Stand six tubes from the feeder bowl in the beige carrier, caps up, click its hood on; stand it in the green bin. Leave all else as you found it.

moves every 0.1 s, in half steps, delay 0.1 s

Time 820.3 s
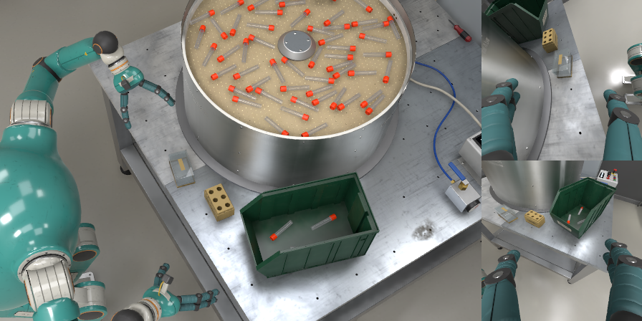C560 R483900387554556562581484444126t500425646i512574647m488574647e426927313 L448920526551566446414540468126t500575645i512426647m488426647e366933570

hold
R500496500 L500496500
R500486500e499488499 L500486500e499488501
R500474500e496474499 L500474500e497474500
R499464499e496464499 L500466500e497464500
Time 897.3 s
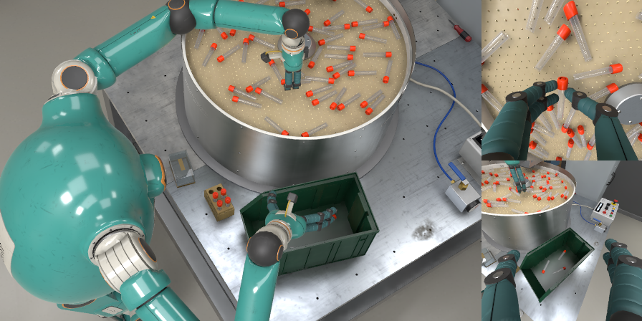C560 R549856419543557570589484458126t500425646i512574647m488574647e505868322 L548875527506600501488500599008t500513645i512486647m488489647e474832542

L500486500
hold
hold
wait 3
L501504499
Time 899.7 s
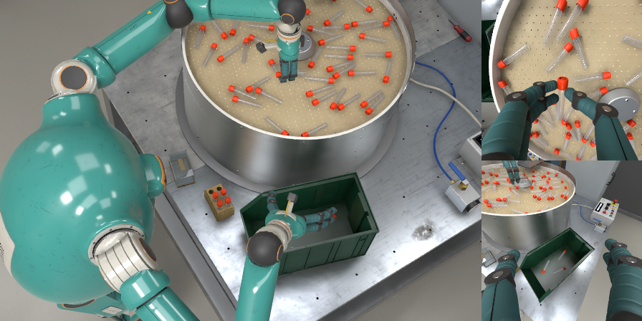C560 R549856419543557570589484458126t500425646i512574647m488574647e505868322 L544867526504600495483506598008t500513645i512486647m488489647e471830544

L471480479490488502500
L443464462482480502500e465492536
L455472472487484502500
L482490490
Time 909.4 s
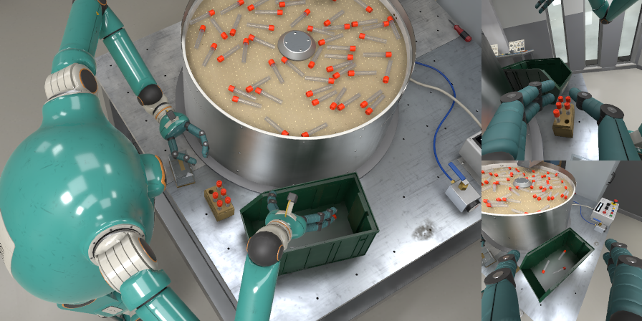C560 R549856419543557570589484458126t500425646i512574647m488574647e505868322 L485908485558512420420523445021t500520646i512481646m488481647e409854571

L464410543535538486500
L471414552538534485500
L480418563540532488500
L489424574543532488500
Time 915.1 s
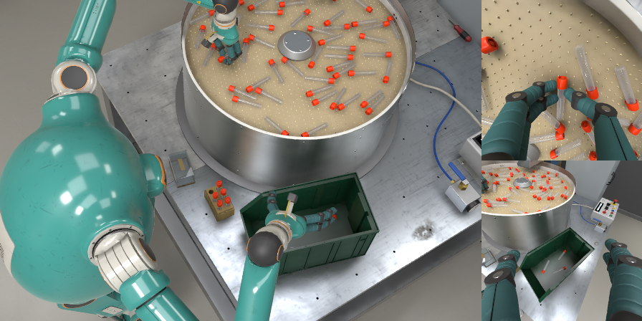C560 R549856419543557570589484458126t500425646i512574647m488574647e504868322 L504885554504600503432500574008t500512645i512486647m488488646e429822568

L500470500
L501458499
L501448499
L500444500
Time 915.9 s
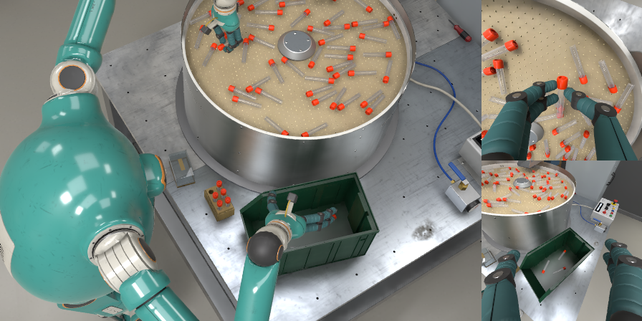C560 R549856419543557570589484458126t500425646i512574647m488574647e504868322 L504872554504600503432500574007t500512646i512486647m488488647e428818567

hold
hold
L491486489492500500500
L482472475480498498500
L467458459464496498500
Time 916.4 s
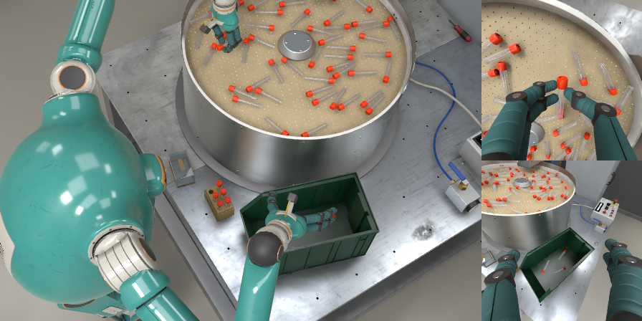C560 R549856419543557570589484458126t500425646i512574647m488574647e504868322 L502869551504600497432506573007t500512646i512486647m488488647e426818567

L452450446453496498500
L443454440446494497500
L442464442443492497500
L442476442445490498500
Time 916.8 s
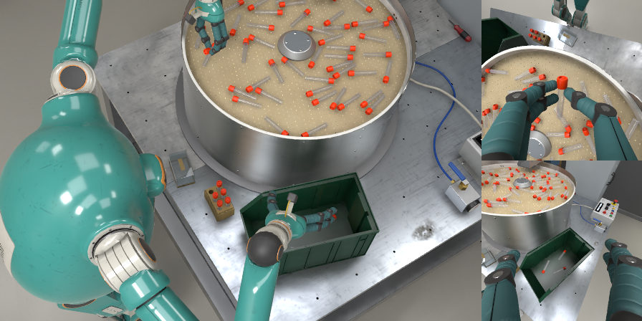C560 R549856419543557570589484458126t500425646i512574647m488574647e504868322 L491859538508592461429533563007t500512646i512486647m488488647e413817568

L446488440445490498500
L450500442445488498500
L456508441445486498500
L462520441445484498500
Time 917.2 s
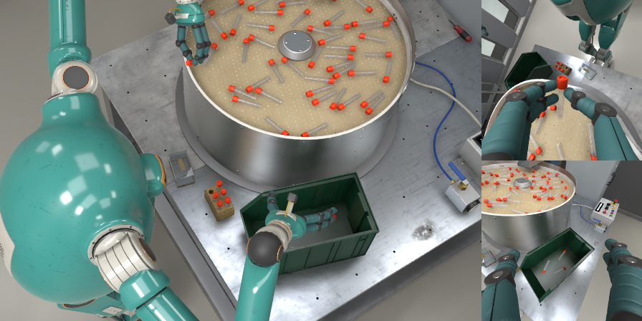C560 R549856419543557570589485458126t500425646i512574647m488574647e504868322 L481858526513573432426553542007t500512646i512486647m488488647e401818568

L469528439446482500500
L476538437448478501500
L481546437449476503500
L490556437449474503500
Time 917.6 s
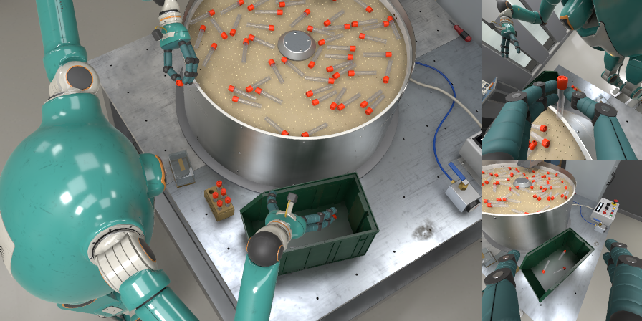C560 R549856419543557570589485458126t500425646i512574647m488574647e504868322 L475865511527537411422563503007t500512646i512486647m488488647e389818565

L500562435452474502500
L507568436455472505500
L514572437458470508500
L520576440462468509500e564570525
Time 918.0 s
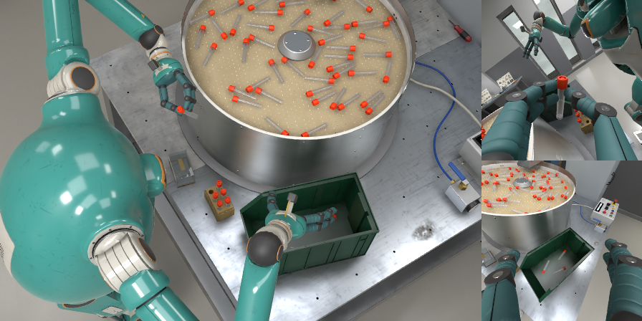C560 R549856419543557570589484458126t500425646i512574647m488574647e505868322 L477879497545507411423554466007t500512646i512486647m488488647e397827569

L524578444467466510500e572586519
L530582443468462514500e566610511
L534584445471460517500
L537580450474458520500
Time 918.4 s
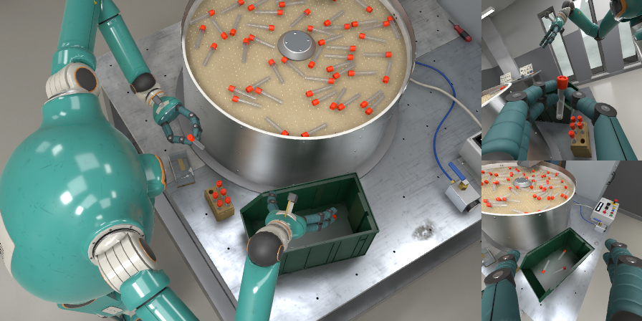C560 R549856419543557570589484458126t500425646i512574647m488574647e505868322 L484897485567492426432535435007t500512646i512486647m488488647e411851572

L537576456476456524500
L534568463480456528500
L528560472484456529500e508602461
L522552479486458530500
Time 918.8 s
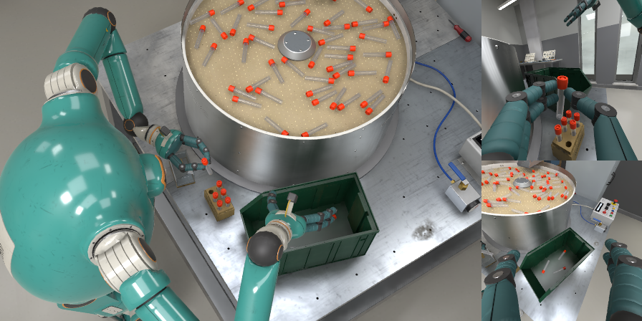C560 R549856419543557570589484458126t500425646i512574647m488574647e505868322 L490911477586496448449513415007t500512646i512486647m488488647e414872567

L515546487490462529500
L507550493494474522500
L504552496496484513500
L503544500
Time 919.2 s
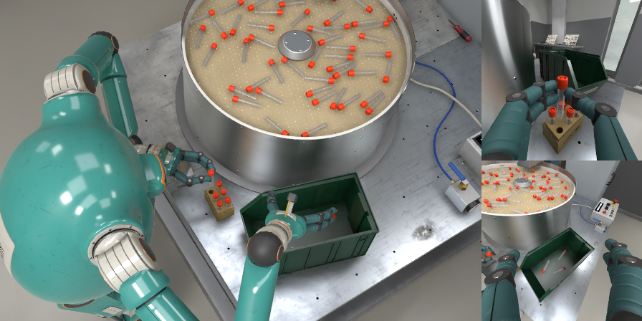C560 R549856419543557570589484458126t500425646i512574647m488574647e505868322 L493923475595510470470499404007t500512646i512486647m488488647e415890557

L501532501
L500518500
hold
hold
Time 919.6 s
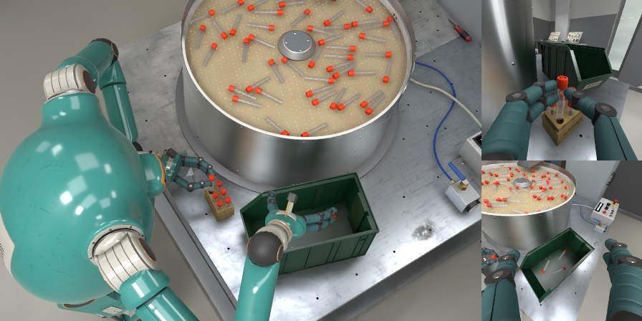C560 R549856419543557570589484458126t500425646i512574647m488574647e504868322 L493928475595510471471499404007t500512646i512486647m488488647e414892556

hold
L500502500
L499506499
L499508499
L500508500
L500506500
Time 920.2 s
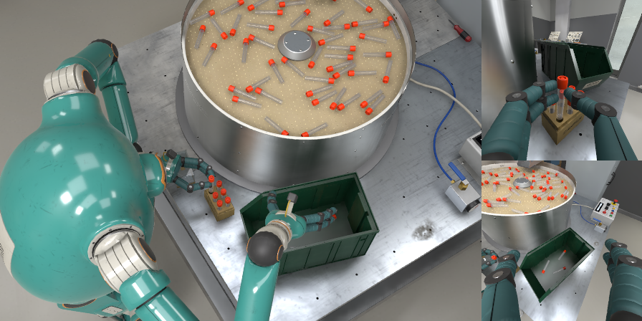C560 R549856419543557570589484458126t500425646i512574647m488574647e504868322 L493929475595510471471499404007t500512646i512486647m488488647e414893555

L500504500
L499504501
L500504500
L500506500
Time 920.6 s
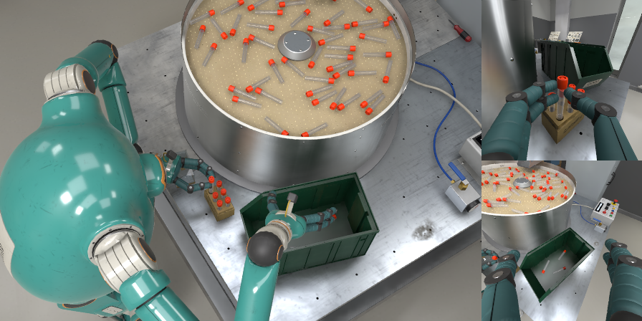C560 R549856419543557570589484458126t500425646i512574647m488574647e504868322 L493930475595510471471499404007t500512646i512486647m488488647e414893555

hold
L500506500
L500510500497500500500e506502497
L499512501
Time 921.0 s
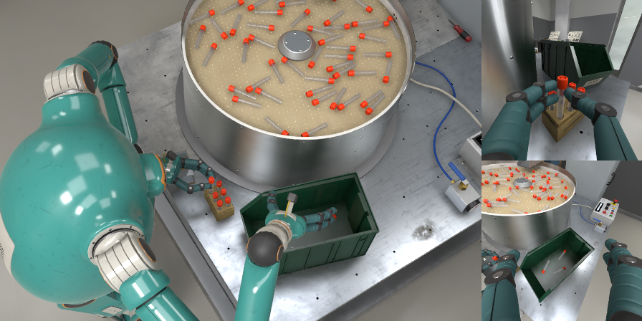C560 R549856419543557570589484458126t500425646i512574647m488574647e504868322 L493931475595510471471498404007t500512646i512486647m488488647e414894555

L499510501
L500510500499500499500
L500512500
L499512501499498499500
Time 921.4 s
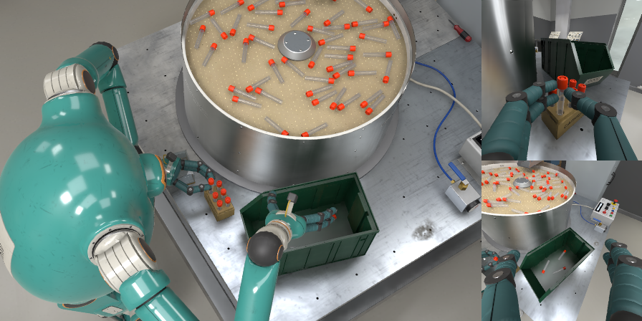C560 R549856419543557570589484458126t500425646i512574647m488574647e504868322 L493934475595509471471497404007t500512646i512486647m488488647e414895554

L499512501
L500512500
L500512500
L500510500
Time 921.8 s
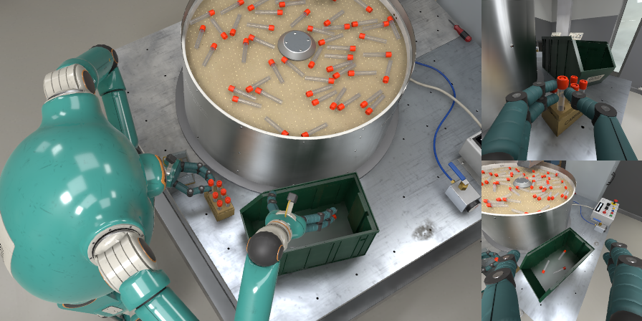C560 R549856419543557570589484458126t500425646i512574647m488574647e504868322 L493936475596509472472497404007t500512646i512486647m488488647e414896553

L500510500
L500510500
L500508500
L500506500
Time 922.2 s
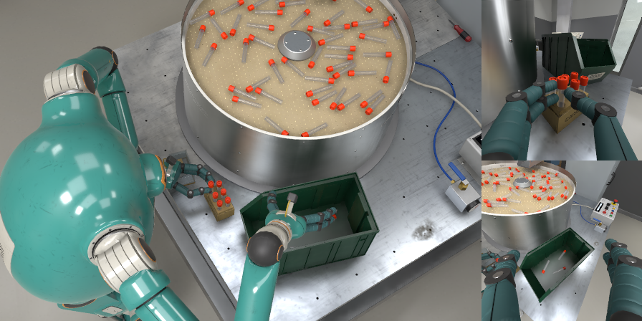C560 R549856419543557570589484458126t500425646i512574647m488574647e504868322 L493938475596508472472497404007t500512646i512486647m488488647e414897552

hold
hold
hold
R489510515496496502500t500507500i500493500m500493500 Lt500494498i500506498m500505498
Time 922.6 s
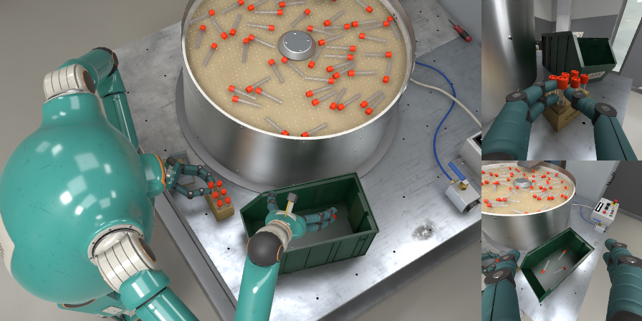C560 R549856419543557570589484458126t500425646i512574647m488574647e504868322 L493939475596509472472497404007t500512646i512486647m488488647e414897552

R476520532489492503500t500512500i500488500m500488500 Lt500499500i500501500m500501500
R459536554478486507500t500511500i500489500m500489500 Lt500501500i500499500m500499500
R445550572472478510500t500509499i500490499m500490499 Lt500502500i500497500m500497500
R439558577469474513500t500507500i500489500m500489500e566492576 L496496502t500503499i500496499m500496499
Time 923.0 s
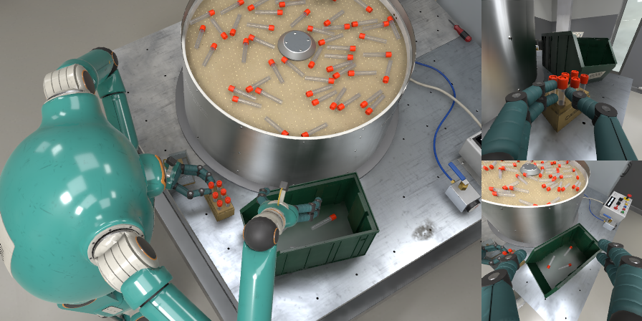C560 R540864430533569565594483469106t500437646i512561647m488561647e513863329 L493939475596509472472497404011t500514646i512484648m488487647e414897552

R433564574469470513500t500506500i500489500m500489500 L492488503t500507499i500494499m500494499
R428566570472470513500t500506500i500488500m500488500 L482470505i500497500m500495500
R428568567477470514500t500506500i500496500m500496500 L475454510t500504500i500499500
R427568566479472514500t500507500i500496500m500496500 L467444524e479454535
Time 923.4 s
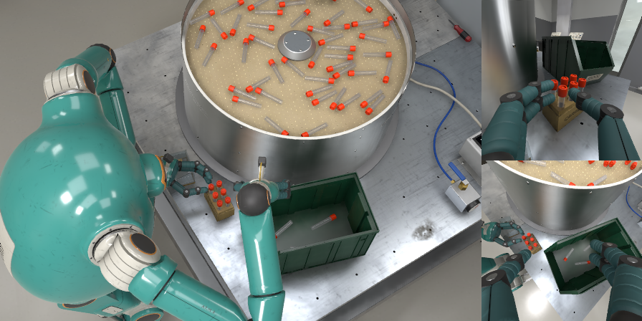C560 R525879445513583554599489494086t500445646i512549647m488549647e524865348 L489933476596509472472497404022t500520645i512480647m488482646e411894555

R428568564482476511500t500508500i500497500m500497500 L461444540
R425566565483478509500t500500501i500496500m500496500 L455458565
R425566565485480508500t500510500i500487499m500487499 L449478586
R424566566488482508500t500502500i500499500m500499500 L448492599
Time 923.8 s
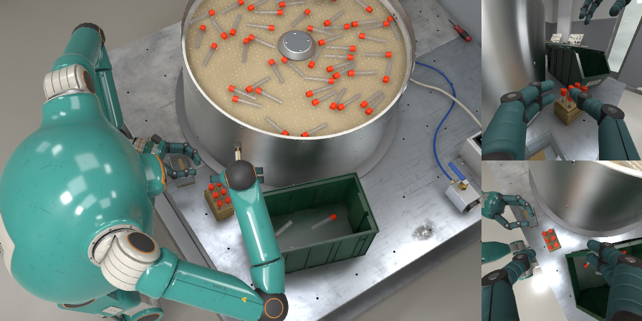C560 R510892458499590545599496510079t500449646i512546647m488546647e528870363 L481924487596509472472497404022t500520646i512481647m488481647e405883562

R425564567489482506500t500502499i500501500m500501500 L450498603e462408530
R425564567490484505500t500499499 L451498604500500500500e469410523
R427564569490486502500i500503500m500503500 L453494603e470416516
R426566570492488500500 L451490604
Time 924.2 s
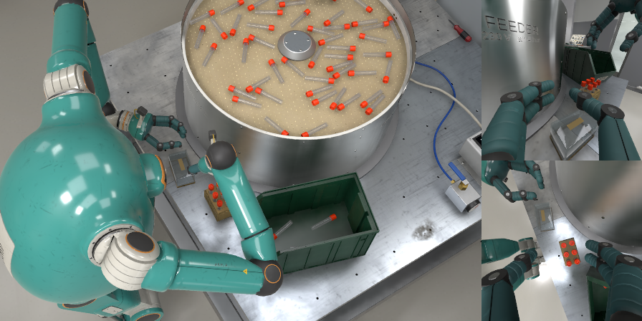C560 R492908474490593535597502524074t500453645i512545647m488545647e525879389 L469923512595509472472497404022t500520646i512481647m488481647e394858570

R427566569490488499500 L450486603
R428570567489488498500e455524591 L450482600
R434572564487488494500e449522589 L452484594
R446574554488490492500 L464490575
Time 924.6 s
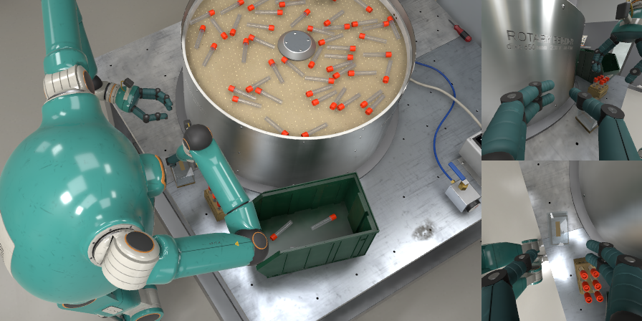C560 R476924489489596525595502532075t500453645i512545647m488545647e516884410 L458919534595509471472497404022t500520646i512481647m488481647e389843570

R462572539490494491500 L476496551
R481556521 L488498525
R493534507499498499500
R499516501
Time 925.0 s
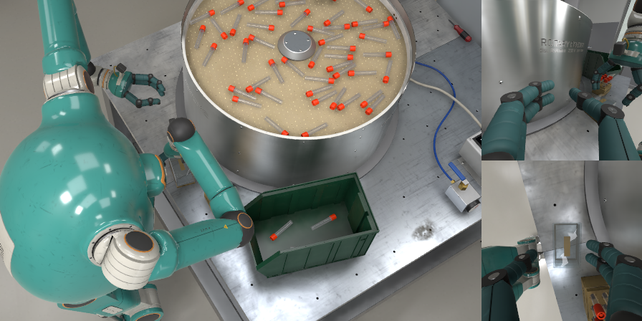C560 R471936494493598519594500535075t500453645i512545647m488545647e510886417 L454919541595509471472497404022t500520646i512481647m488481647e388841569

hold
R500500500
hold
R501502499
R507504501501504499500
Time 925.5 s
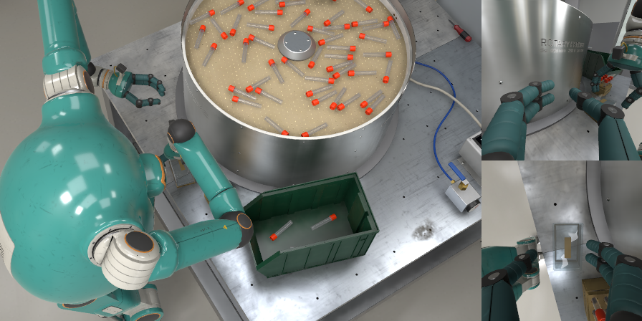C560 R471937494492598519594500535075t500453645i512545647m488545647e510887417 L454919541595509472472497404022t500520646i512481647m488481647e388841569

R511508502
R511516502500504500500
R510524501500504500500
R504528501
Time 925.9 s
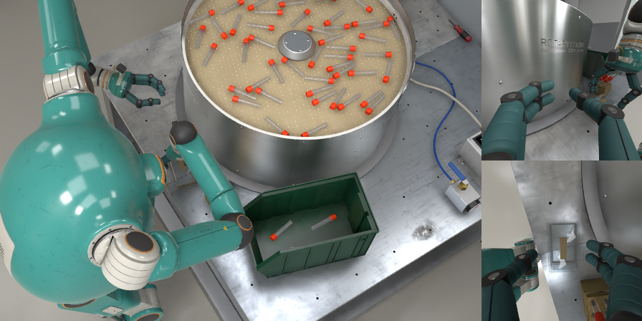C560 R474940494494598520595500532075t500453645i512545647m488545647e510888416 L454919541595509472472497404022t500520646i512481647m488481647e388841569

R500528503
R499528504
R500528503
R499522501
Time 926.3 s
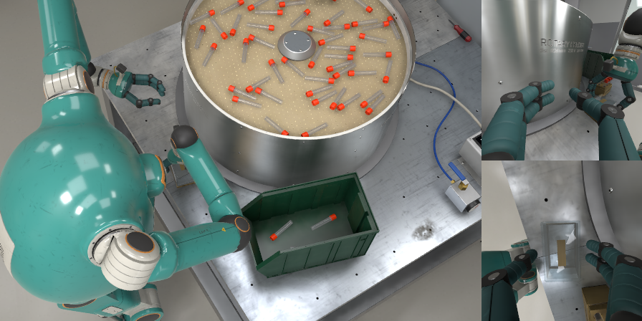C560 R474946495494598520595499532075t500453645i512545647m488545647e508890416 L454919541595509472472497404022t500520646i512481647m488481647e388841569

R499516501
hold
R500504500
Rt500504500i500496500m500496500
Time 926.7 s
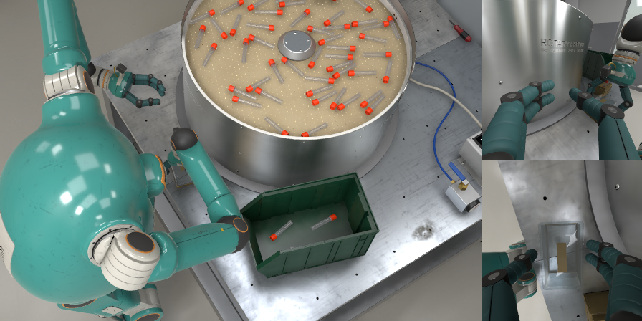C560 R474948495494598520595499532075t500453645i512545647m488545647e508890416 L454919541595509472472497404022t500520646i512481647m488481647e388841569

Rt500505500i500495500m500495500
Rt500505500
Rt500505500i500495500m500495500
Rt500505500i500495500m500495500
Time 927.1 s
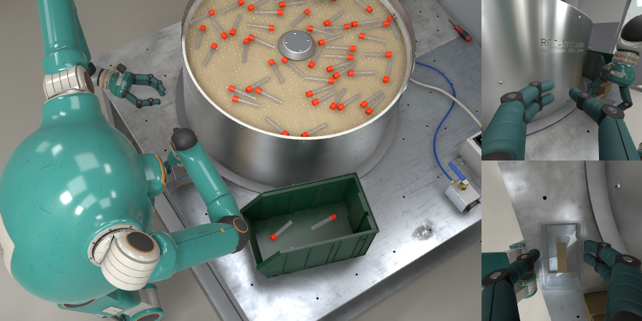C560 R474948495494598520595499532065t500458645i512541647m488541647e508891416 L454919541595509472472497404022t500520646i512481647m488481647e388841569

Rt500505500i500495500m500495500
Rt500505500i500495500m500495500
Rt500505500i500495500m500495500
Rt500505500i500495500m500495500
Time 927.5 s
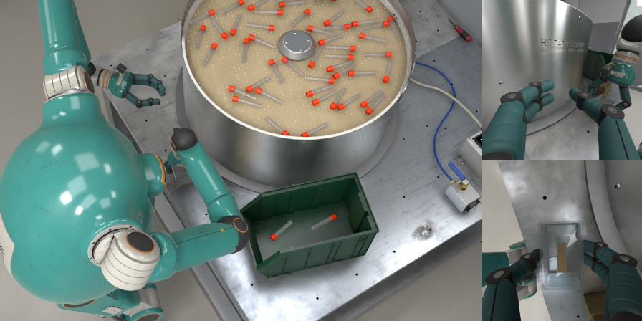C560 R474948495494598520595499532054t500464646i512535647m488535647e508891416 L454919541595509472472497404022t500520646i512481647m488481647e388841569

Rt500501500i500499500m500499500
Rt500510498i500492499m500492499
Rt500521495i500484497m500484497
R500498500t500528491i500478494m500478494
R500492500e497504500
R500482500t500528491i500477494m500477494
R503464497500498500500
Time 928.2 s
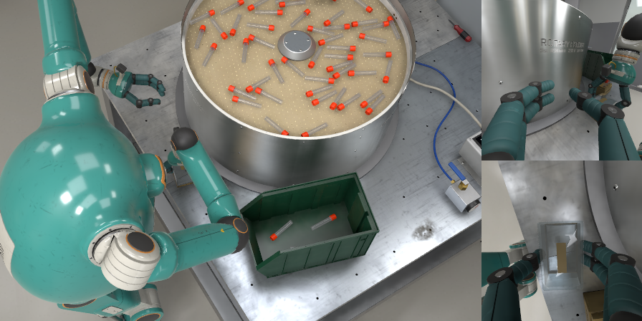C560 R474947495494598520595499532050t500466645i512534646m488533646e508891415 L454919541595509472472497404022t500520646i512481647m488481647e388841569

R511442494500496500500
R521426486499492501500
R533416479499490501500
R544416467500490500500e541462472
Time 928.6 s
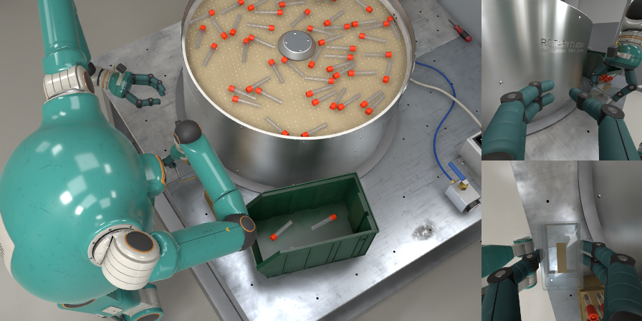C560 R478931492492598520593500537050t500466645i512534646m488533646e514883414 L454919541596509472472497404022t500520646i512481647m488481647e388841569

R550424456500490500500e541466461
R557446446500492500500e538472446
R562464435500494500500e536480430 L500500500
R564482429497496500500
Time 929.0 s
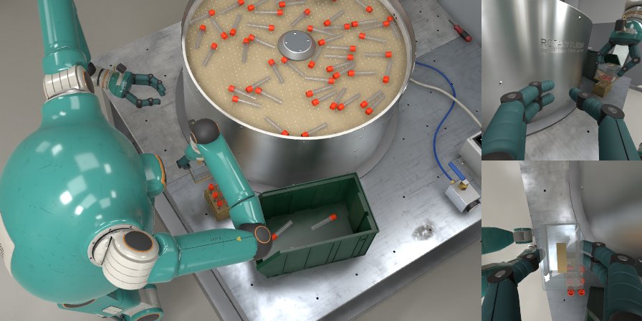C560 R488919483492598520591499542050t500466645i512534646m488533646e521878406 L454919541596509472472497404022t500520646i512481647m488481647e388841569

R565494432
R553510448
R535526464
R516530482500500500500
